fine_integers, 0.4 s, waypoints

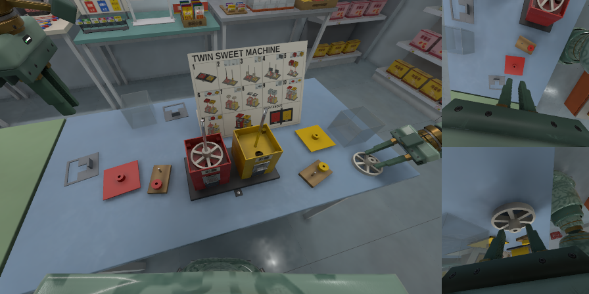R 462 -517 39, -4 64 -77, -100 -5 0, 43. L 418 290 301, -1 0 -100, -96 -27 1, 14. Base. Head 0 54. Camera 175 0 500, 59 0 -81, 0 -100 0
46214,-51670,3922,-18756,17764,6780,4295,41812,29018,30128,25043,-18893,-86,1442,0,0,0,10,9414

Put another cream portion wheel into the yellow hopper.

46158,-51677,2867,-18755,17766,6786,4295,41793,29052,30134,25044,-18890,-81,1442,5,-9,-2,14,9415
